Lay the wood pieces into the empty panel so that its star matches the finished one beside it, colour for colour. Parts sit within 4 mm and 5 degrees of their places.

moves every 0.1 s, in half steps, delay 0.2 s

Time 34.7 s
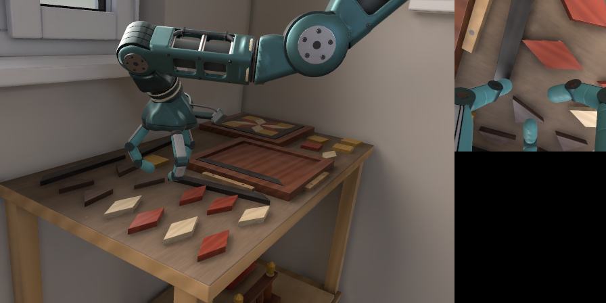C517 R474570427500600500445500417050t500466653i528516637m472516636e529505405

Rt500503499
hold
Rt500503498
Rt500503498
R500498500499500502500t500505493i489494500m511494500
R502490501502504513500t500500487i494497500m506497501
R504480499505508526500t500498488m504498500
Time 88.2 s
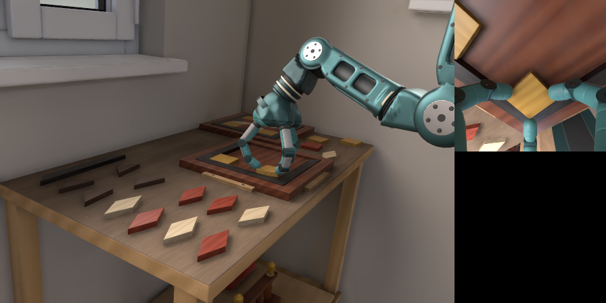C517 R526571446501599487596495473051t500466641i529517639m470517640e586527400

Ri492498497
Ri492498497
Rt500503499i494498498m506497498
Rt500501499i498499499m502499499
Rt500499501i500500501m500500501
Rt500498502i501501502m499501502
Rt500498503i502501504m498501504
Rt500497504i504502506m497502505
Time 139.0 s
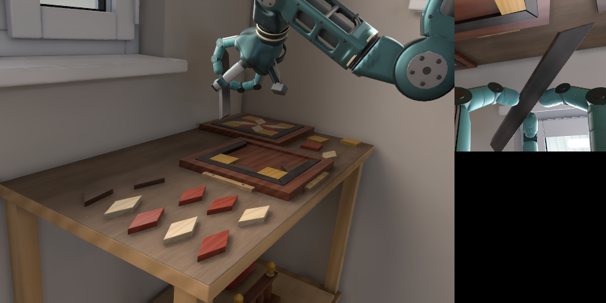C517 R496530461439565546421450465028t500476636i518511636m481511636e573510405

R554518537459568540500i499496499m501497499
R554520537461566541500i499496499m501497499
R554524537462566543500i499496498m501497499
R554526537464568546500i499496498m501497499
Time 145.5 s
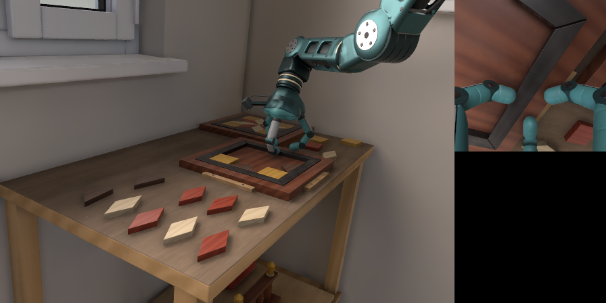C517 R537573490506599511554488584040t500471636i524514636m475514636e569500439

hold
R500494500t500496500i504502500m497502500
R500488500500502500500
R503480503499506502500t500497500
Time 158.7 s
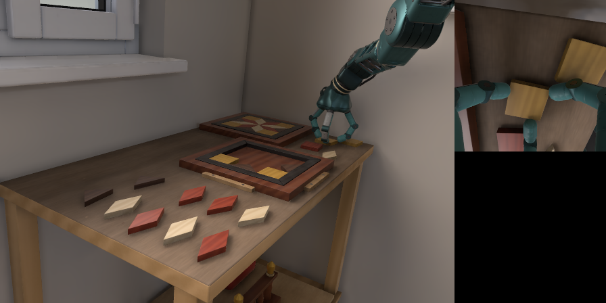C517 R577575529500600500556500417053t500464641i530518640m472516637e587493453

Rt500504498m504498499
Ri494496497m504498497
Rm505497497
Rt500505498i492496497m506497497
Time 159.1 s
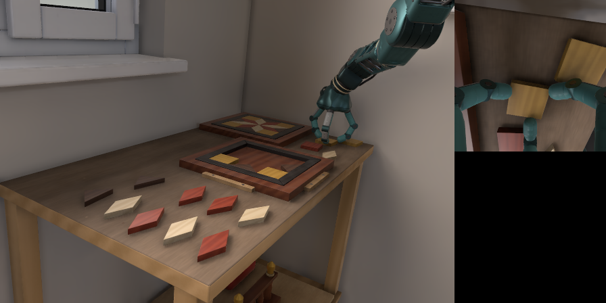C517 R577575529500600500556500417051t500466641i530517640m472516640e586493453

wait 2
R500498500
R500496500
R500486500
R499476498m507497497
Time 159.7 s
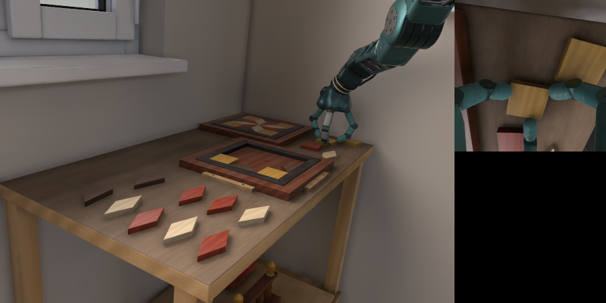C517 R577575529500600500556500417051t500466641i530517640m472516639e586493453

R489468480501500498500
R470462452501500496500
R452464421499500496500
R438472399500498494500
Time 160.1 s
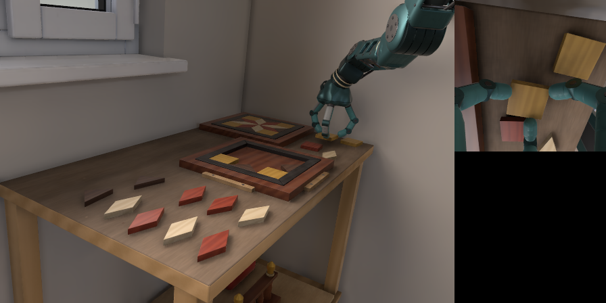C517 R576570527501600501556500417051t500466641i530517640m472516639e586496449

R431482386500498494500
R429490379500496494500
R430496382500492494500m507497496
R430502382499490496500
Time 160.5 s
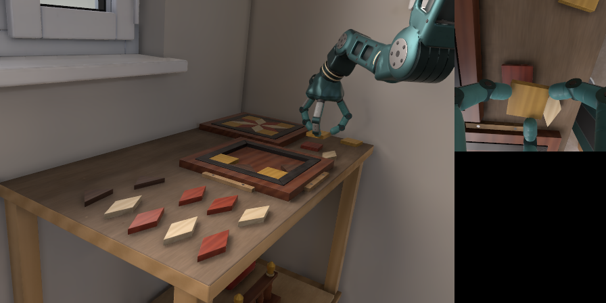C517 R563565506505600501557498418051t500466641i530517640m472516639e582507428

R432506389499488496500
R437510394499486496500
R448514414499488496500
R467518442499492498500
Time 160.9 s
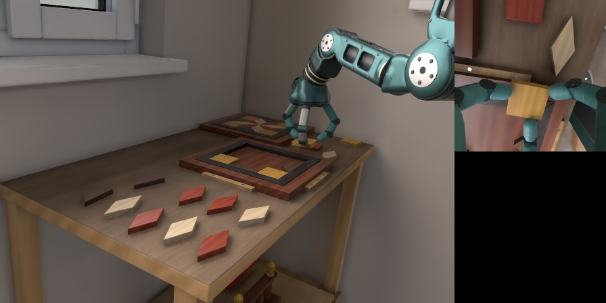C517 R549565482509600502563496422051t500466641i530517640m472516638e582511409

R483516472498496499500i492496497m508497497
Ri492496497m508497497
Ri492496497m508497497
Rt500504499i492496497m508497497
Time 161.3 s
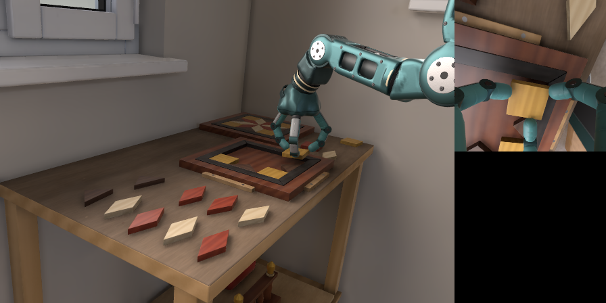C517 R543568471511599503566495425051t500466641i530517640m472516638e585512401

Ri492496497m508497497
R498500499i492496497m508497497
R498500501505504497500i492496497m508497496
R498502501507506498500t500504498i492496497m508497496
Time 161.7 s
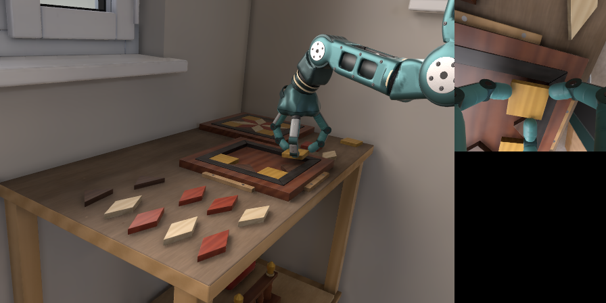C517 R543568471510599502566495425051t500466641i530517640m472516638e585512401

R500504500i492496497m508497496
R500506500i492496497m507497497
R500506500i492496497m507498497
R500506500i492496497m507498497
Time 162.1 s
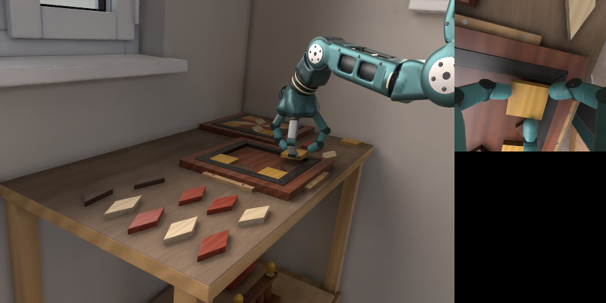C517 R543569472511599505564496424051t500465641i530517640m472516638e585512401

R500504500i492496497m507498497
Ri492496497m507498497
Ri492496497m507498497
R500500500i492496497m507498497
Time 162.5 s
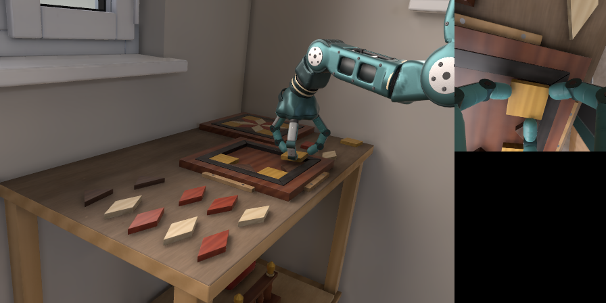C517 R543570472511599505564496424051t500465641i530517640m472516638e585512401

Ri492496497m507498497
Rm507498497
Rm507498497
R502500501m507498497
R502500501501500498500m507498497
Rm507498497
Rm507498497
Rm507498497
Rm507498497
Rm507498497
R500500500502500501500m507498497
Rm507498497
Rm507498497
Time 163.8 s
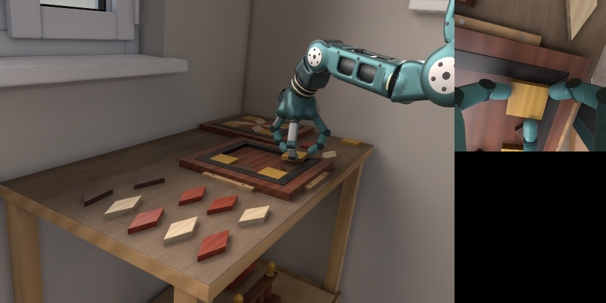C517 R543570472512599505564496424051t500465641i530517640m472516638e585512401

R502498501m507498497
Rm507498497
R500500500m507498497
Rt500502499i496498498m504499498
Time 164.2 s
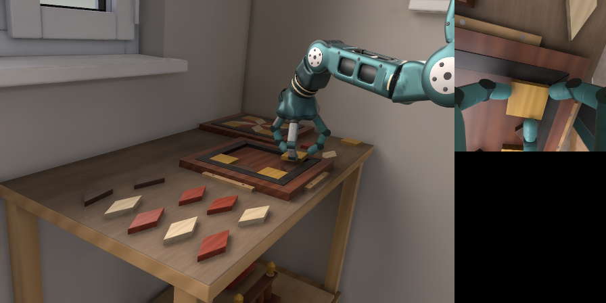C517 R543570472512599506564497424051t500465641i530517640m472516638e586512401

Rt500501500i499500500m501500500
Rt500499502i501501502m499501502
Rt500498502i502501503m498501503
Rt500497504i503502504m497502505
Rt500497503i502501503m496502505
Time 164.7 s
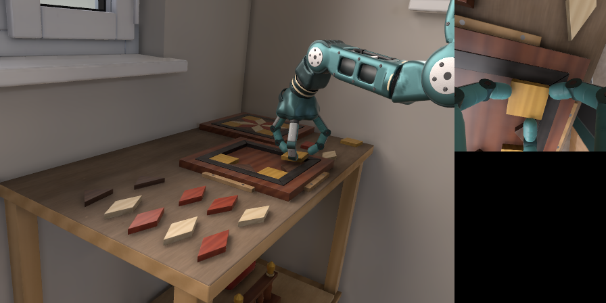C517 R543570472512599506564497424051t500465641i530518641m472516638e586512401

Rm497502504
hold
Rm499501501
hold
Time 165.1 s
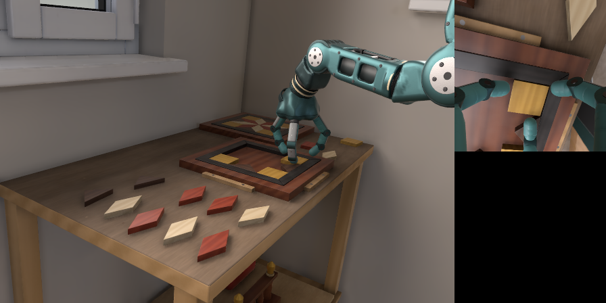C517 R543570472512599506564497424060t500462646i533519645m467519644e586512401

R500502500497500503500
R502504501493500508500
R506504502491500510500
R512502503
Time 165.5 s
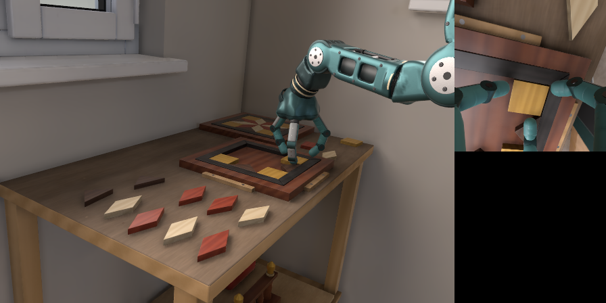C517 R543570472510599505564497424060t500461646i533519645m467519645e586512401

R514502502
R512500501
R510500501
hold
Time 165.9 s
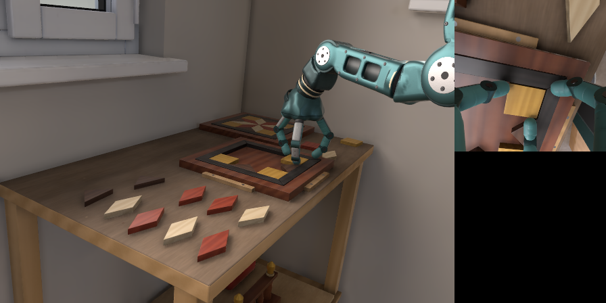C517 R545571472507600501565497424060t500461646i533519645m467519645e586512401

R502498501
R498494501
R498494501
R498496501
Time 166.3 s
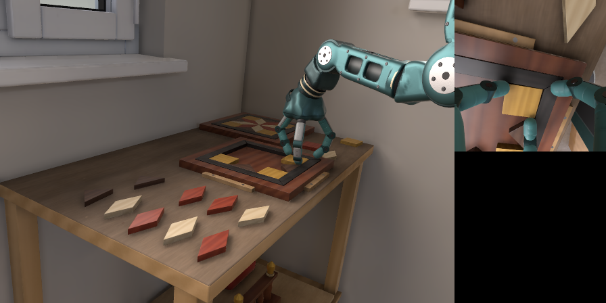C517 R546570472507600501565497424060t500461645i533519645m467519645e586512400

hold
hold
hold
R500494500t500504495i495497493m505497493
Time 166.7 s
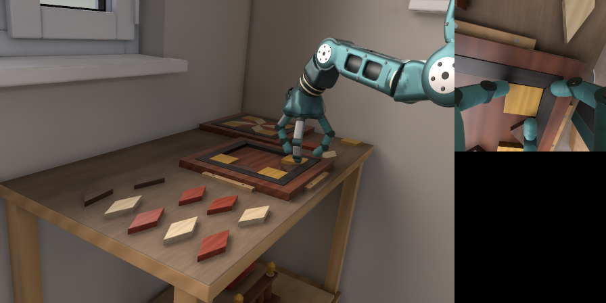C517 R546569472507600501565497424060t500461645i533519645m467519645e586512401

R500488500t500511491i491495492m509495492
R495484496500496500500t500507497i498499500m502499500
R484484491498490501500t500498500i500500498m500500498
R456484479496474501500t500500498i499499498m501499498
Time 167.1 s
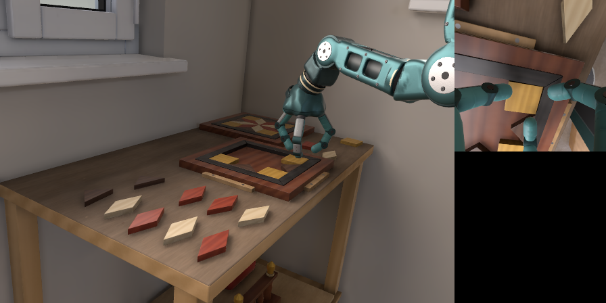C517 R546568472507600501565497424047t500468639i527516639m473516639e586512401

R429484465495458503500t500499496i498499495m502499495
R405486454493446502500t500502496i497499497m502499497
R390488447493442504500t500502499i497499499m503498499
R383492443493442504500m502499500
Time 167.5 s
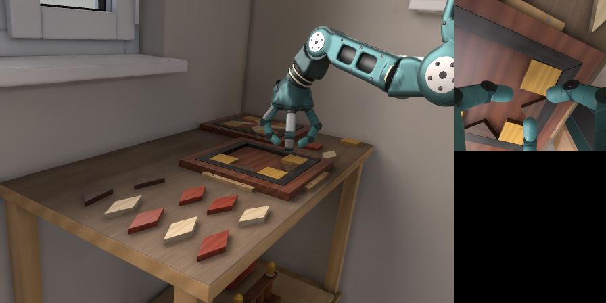C517 R535565467506600500580496440045t500468637i526515637m474515637e585512402

R384494441495446503500t500503500
R384496441495450503500
R382498441495454503500
R383502443494456505500t500501500
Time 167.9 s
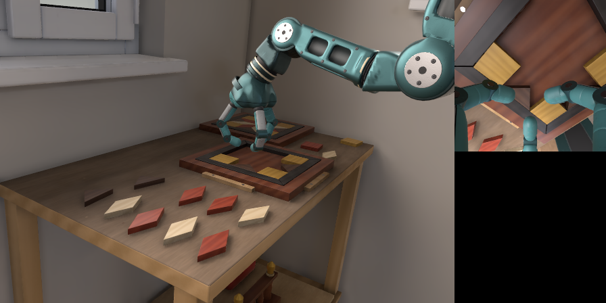C517 R512563455505600499597495476041t500471637i524514636m475514637e577511408

R383504443494460505500
R383508443497464503500
R383514443497466503500
R393522446497472503500
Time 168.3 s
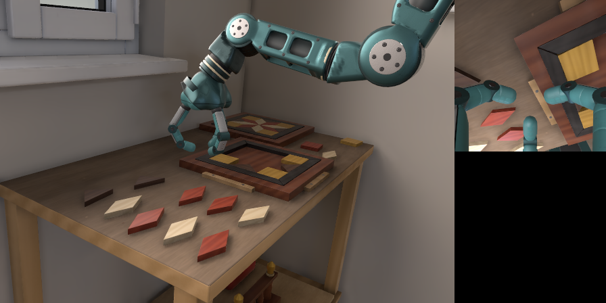C517 R488564443504600497600496506040t500472637i524514636m475514637e563507413

R406526452499476504500
R436528469499484504500
R467526484
R488518497
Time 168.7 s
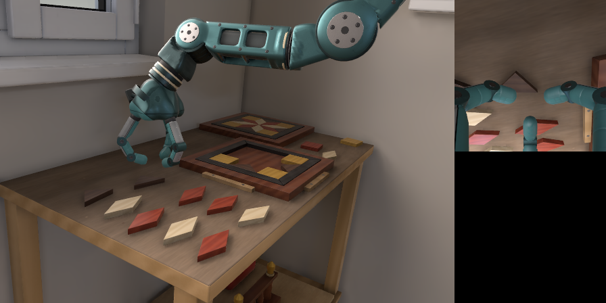C517 R467568432504600497596497526040t500472637i524514636m475514637e544499416

R498506499499500502500
hold
hold
R499512502503504503500
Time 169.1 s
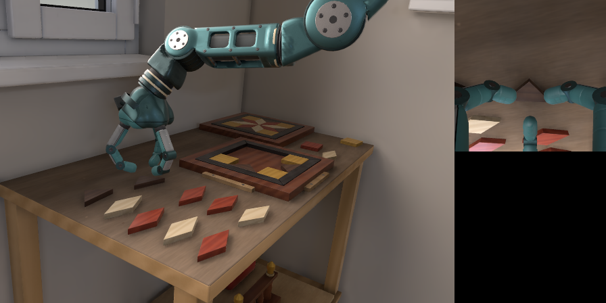C517 R464571430503600496596498528040t500472637i524514636m475514637e539496416

R498522501505506504500
R500526500
R500524500
R500522500
